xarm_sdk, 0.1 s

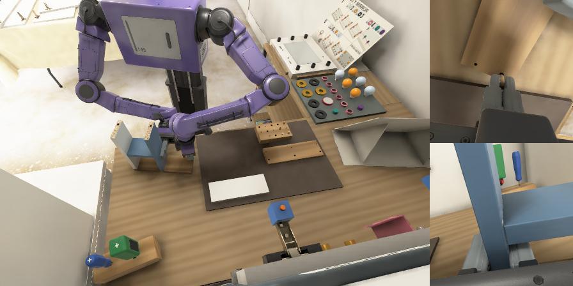R 450 69 101, 99 13 0, 13 -99 0, 20. L 402 181 53, 0 0 -100, -93 -38 0, 6. Base. Camera 806 388 799, -54 -13 -83, -21 98 -2
right.set_servo_cartesian([449.9, 69.5, 101.3, 75.1, -89.8, 112.6])
right.set_gripper_position(184)
left.set_servo_cartesian([402.0, 181.4, 53.0, 179.9, 0.3, -67.7])
left.set_gripper_position(57)
base.move(0.0, 0.0, 0.0)

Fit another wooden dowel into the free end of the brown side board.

right.set_servo_cartesian([448.6, 69.4, 100.2, 81.1, -88.9, 106.6])
right.set_gripper_position(0)
left.set_servo_cartesian([402.1, 181.5, 43.9, 180.2, -0.1, -67.7])
left.set_gripper_position(2)
